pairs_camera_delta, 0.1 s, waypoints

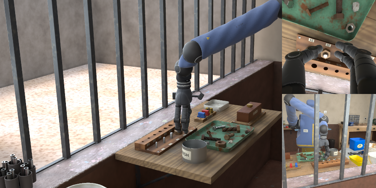R 190 142 1814, 4 96 27, -35 27 -90, 35, tips 0 -29 176, 15 28 178, -15 28 178. Base. Camera 684, -4 -96 -27

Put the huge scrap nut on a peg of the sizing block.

position x=+57 y=+3 z=-52 rotation rx=-1.6 ry=-30.2 rz=-8.4 grip=+8 thumb thumb_x=+0 thumb_y=-4 thumb_z=+0 index index_x=+0 index_y=+4 index_z=+0 middle middle_x=+0 middle_y=+4 middle_z=+0 | base forward=+0 left=+0 turn_left=+0.0
